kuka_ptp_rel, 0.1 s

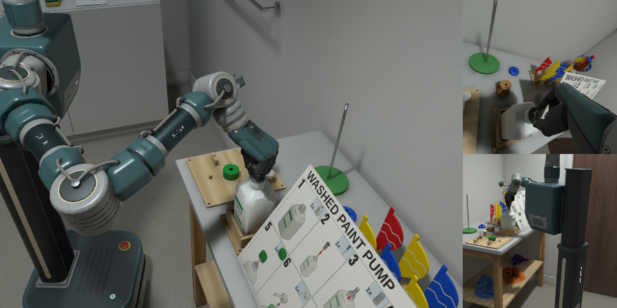R joints 77 53 -66 107 52 -92 66, 587 -223 192, -1 0 -100, 94 -34 -1, 4, tips 16 33 124, 16 58 126, 7 45 63, -10 43 56, -22 42 51. Torso joints 615. Base. Camera 499 -914 816, 3 77 -64, 100 -1 4

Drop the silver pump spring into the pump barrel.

GRIP(0.0)
SET_thumb({thumb_x -0.4, thumb_y -3.4, thumb_z 1.0})
SET_index({index_x -1.3, index_y 3.3, index_z 1.5})
